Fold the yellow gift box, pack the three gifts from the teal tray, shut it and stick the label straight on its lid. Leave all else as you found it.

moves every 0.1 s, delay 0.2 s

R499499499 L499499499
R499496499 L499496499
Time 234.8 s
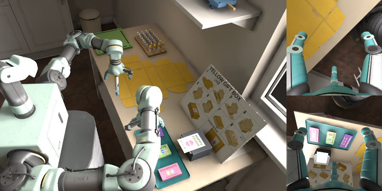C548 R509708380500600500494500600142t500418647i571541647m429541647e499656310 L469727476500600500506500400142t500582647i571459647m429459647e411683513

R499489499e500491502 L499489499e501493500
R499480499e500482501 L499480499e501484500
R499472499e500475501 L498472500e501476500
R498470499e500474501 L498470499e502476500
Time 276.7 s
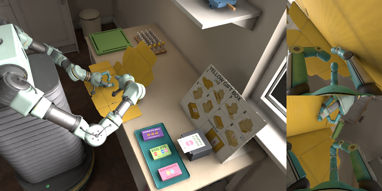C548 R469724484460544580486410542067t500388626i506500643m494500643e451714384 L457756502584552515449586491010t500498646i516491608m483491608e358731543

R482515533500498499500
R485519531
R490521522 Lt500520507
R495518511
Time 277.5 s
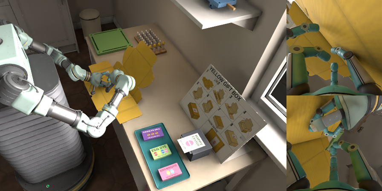C548 R457735500457547577477412541067t500388626i506500643m494500643e447720395 L457756502584552515449586491010t500498645i516491608m483491608e358731543

L496513498
R499513501t500496497
Rt500494496
Rt500492495
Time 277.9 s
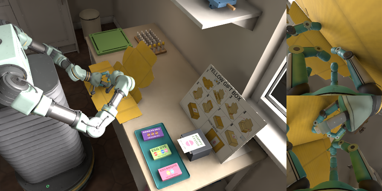C548 R458736499458550576476413544064t500393629i506500643m494500643e448719395 L457756502585551515449586491010t500498645i516491608m483491608e358731543

Rt500491494
L495512498
Rt500494494 L493504499
R498512500t500493493 L489496499
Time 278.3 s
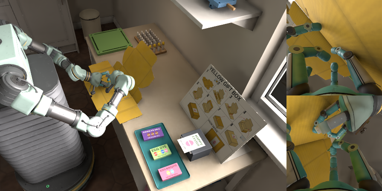C548 R458736500459551576476414545064t500393632i506500643m494500643e448719396 L457756502584551515449586491010t500498645i516491608m483491608e358731543

Rt500494493 L485490500e492499506
Rt500496495 L482487501500502502500t500516506
Rt500497495 L479486502501507510500t500508503
Rt500498497 L476485503502514519500t500501501
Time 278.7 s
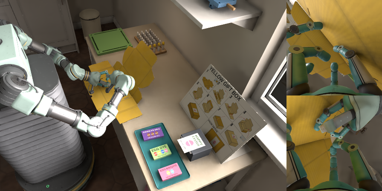C548 R458736499459551575476414545063t500394631i506500643m494500643e448719395 L453754501584552514449585491016t500511650i516491608m483491608e356731544

Rt500496497 L475485503503519526500t500487496
Rt500493496 L474487502503522530500t500485495e526454534
Rt500492496 L471488501503523531500e531446533
Rt500491495 L466489499503522531500t500493497e530447528
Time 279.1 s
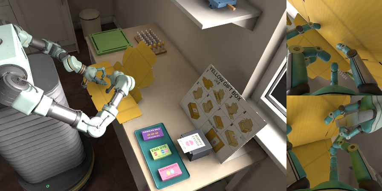C548 R458737499459551575476414546062t500395630i506500643m494500643e448719395 L444749502571571502429571503016t500510651i516491608m483491608e360720555

Rt500491494 L460493496502518526500
Rt500490493 L454499492501511516500
L450506488
Rt500492493 L447513485
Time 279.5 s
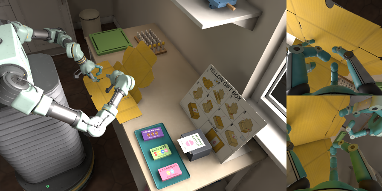C548 R458736499459551575476414545063t500393631i506500643m494500643e448719395 L431747500541591490413542525009t500500647i516491608m483491608e367706563

Rt500494494 L455521485500500501500
Rt500494494 L470529488
Rt500496495 L487533491
Rt500497496 L498532491
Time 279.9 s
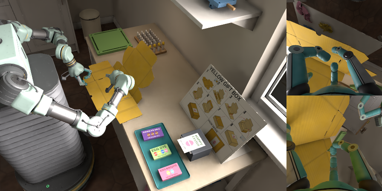C548 R458736500459551575476414545064t500393631i506500643m494500643e448719395 L413752494538592489412540527009t500500647i516491608m483491608e359712562

L509525490
Rt500498497 L523514490
Rt500496496 L531505490
Rt500494496 L528497490
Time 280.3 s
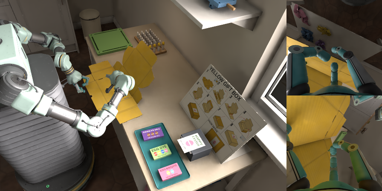C548 R458737499459552575476414546062t500395631i506500643m494500643e448719395 L413763491537592489412539527009t500500647i516491608m483491608e358718557

Rt500492496 L518490491
L510481493500499499500
Rt500491495 L506474496
Rt500490493 L506472500499498498500
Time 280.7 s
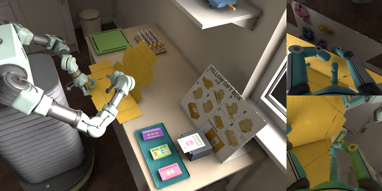C548 R458737499459551575476414545062t500395631i506500643m494500643e448719395 L422762488537592489412539527010t500501647i516491608m483491608e366718554

Rt500490492 L507473503499498498500t500497499
Rt500492493 L509475504499497498500t500495498
Rt500495495 L512477505500497498500t500494497
Rt500497496 L515478507500497498500t500493496
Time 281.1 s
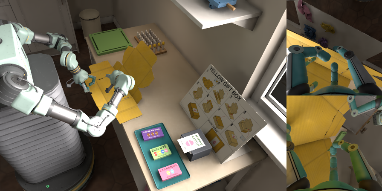C548 R458736500459551575476414545064t500393631i506500643m494500643e448719395 L425753488540591489412541524012t500504649i516491608m483491608e371713555

Rt500497496 L518481509500498497500t500491496
Rt500498496 L520486510499498497500t500490495
L522490511499497497500t500489494
Rt500494496 L523493512t500489494
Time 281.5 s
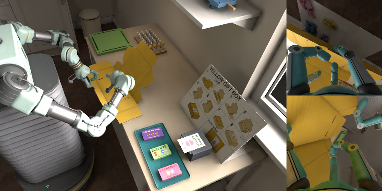C548 R458737499459551575476414545062t500395631i506500643m494500643e448719395 L430746490543590490413544521012t500505649i516491608m483491608e374709557

Rt500492496 L524497512500497498500t500490494
L524501512500497497500
Rt500491495 L523505512500497497500t500492495
Rt500490494 L522510512500498497500
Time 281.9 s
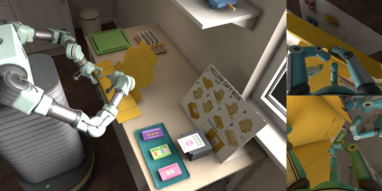C548 R458737499459551576475414544062t500395631i506500643m494500643e448719395 L438744494545589491413546518009t500500647i516491608m483491608e375707557

Rt500490493 L520513511500498498500t500496497
Rt500490492 L517517509499497498500t500498499
Rt500492493 L513515508t500499499
Rt500494494 L509511506500498498500t500499500
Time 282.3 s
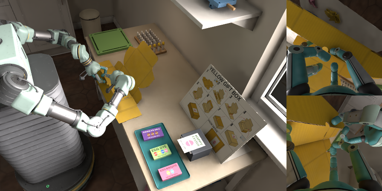C548 R458736500459551576475414544063t500394632i506500643m494500643e448719396 L445748498548588492414548515012t500495644i516491608m483491608e374710556

Rt500497495 L506507504t500503502
L503503502t500505504
Rt500498497 L496497499
Rt500495497 L485487495t500507505
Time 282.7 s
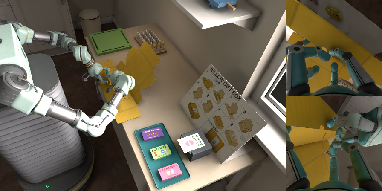C548 R458737500459551576473414543062t500395630i506500643m494500643e448719396 L448750500550586492415550513015t500492641i516491608m483491608e373711556

Rt500492496 L475483491t500508506
L469485487t500508505
Rt500491495 L469491487t500507504e498503499
Rt500490493 L474497488
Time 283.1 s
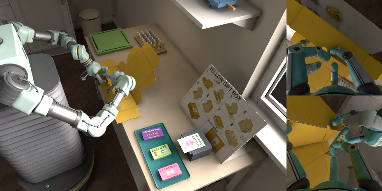C548 R459737500459551576474414543062t500395631i506500643m494500643e448719396 L442745497550586492415551513010t500498646i516491608m483491608e373709557

Rt500490492 L479501490
L484503492t500498499
Rt500492493 L485504494500501501500t500497498
Rt500494495 L484503496500502501500
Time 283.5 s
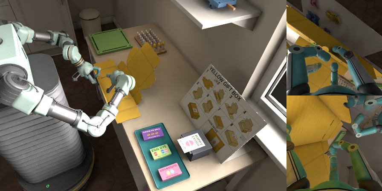C548 R458736500459551576473414543063t500393631i506500643m494500643e448719396 L433744493550586492415550513011t500503649i516491608m483491608e371712556

Rt500496495 L480499503501504503500
Rt500497496 L473492515503509507500
Rt500498496 L470487526503511510500
Rt500496496 L473486531499508512500
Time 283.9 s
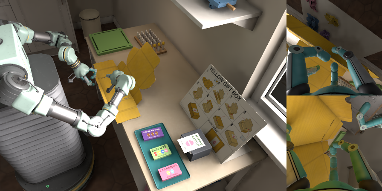C548 R459737500459551576473414543062t500395631i506500643m494500643e448719396 L426745492547588491414548517009t500500647i516491608m483491608e368710559

Rt500493496 L480487532494500514500
Rt500492496 L485488532488491517500
L487488532482482520500
Rt500491494 L488489532477475523500
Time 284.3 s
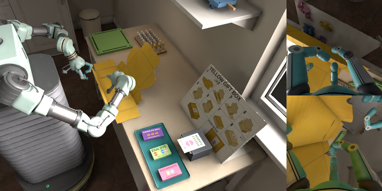C548 R459737500459551576473414543062t500395630i506500643m494500643e448719395 L417741503532594485409535521009t500500647i516491608m483491608e360698571

Rt500491494 L489489531474470524500e462483518
Rt500491493 L490491530472467525500
Rt500490493 L490493528472466525500
Rt500491493 L492494525473468523500
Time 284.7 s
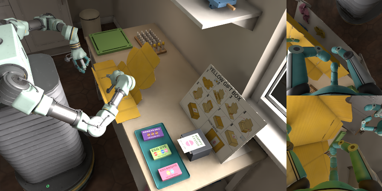C548 R458736500459551576473414543063t500393631i506500643m494500643e448719396 L411737514514592464402508483009t500500647i516491608m483491608e346691578

Rt500492493 L493496521475471521500
Rt500495494 L495498518477474519500
Rt500496495 L497501516479476517500
Rt500498496 L500502515479477516500
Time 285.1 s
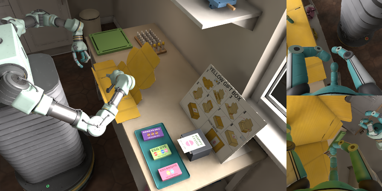C548 R458736500459551576473414543063t500393631i506500643m494500643e448719396 L408735523510578438419470450009t500500647i516491608m483491608e334688580

Rt500498497 L502503514479476516500
Rt500496497 L504505515479475517500
Rt500493496 L507506515479473517500
Rt500492496 L509507515479471518500
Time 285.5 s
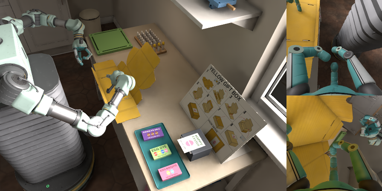C548 R459737500459551575473414544062t500395630i506500643m494500643e448719396 L408735528517561422446440441009t500500647i516491608m483491608e328689580

Rt500491495 L511508515479469518500
Rt500491494 L513509514479468519500e486512495
Rt500490493 L516511513479467519500e484518492
L517512511479466520500e482525488
